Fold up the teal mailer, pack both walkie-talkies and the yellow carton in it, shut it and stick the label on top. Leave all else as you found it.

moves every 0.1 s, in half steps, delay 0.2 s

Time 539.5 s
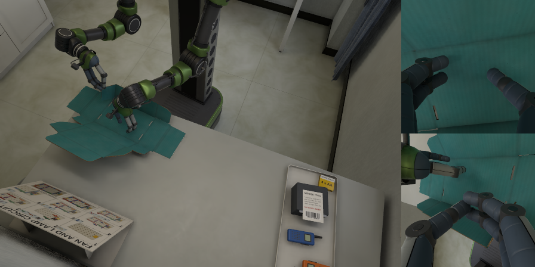C561 R403744444538571442418556514000t500494644i512503646m488503646e420738543 L426768411490598482426505567049t500533645i512468646m488467646e501732472

R502442501e498440499 L502442501e498440499
R502442501e498440499 L502440501e498440499
R502442501e498440499 L502442501e498440499
R502450501e500440500 L502450501e500440500
R502466501e502454501 L502466501e500454500
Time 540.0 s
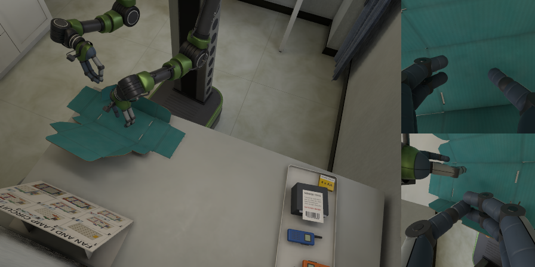C561 R403732444538571442418556514000t500494644i512503646m488503646e420727543 L426757411490598482426505567050t500534645i512467646m488467646e501721472

hold
hold
hold
hold
R511532485505496514500t500500501i500499500m500499500 L543510489496516505500
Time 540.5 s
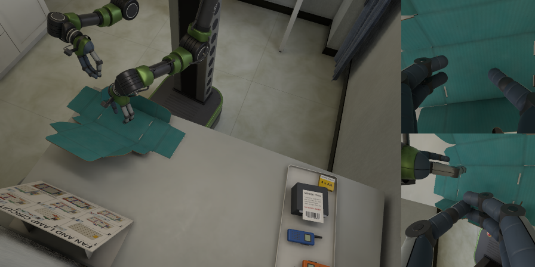C561 R403727444538571442418556514000t500494644i512503646m488503646e420721543 L426752411490598482426505567050t500534645i512467646m488467646e501715472

R518566469511494525500t500494501i500506501m500506501 L584522477493532510500
R529596454516490539500t500483502i500515501m500515501 L619532466493546517500
R531608448518486543500t500482501i500519500m500519500 L631536460495550521500
R532612446520484547500t500483500i500520500m500520500 L631538450496544529500
R531614448519482549500 L625538438494534535500
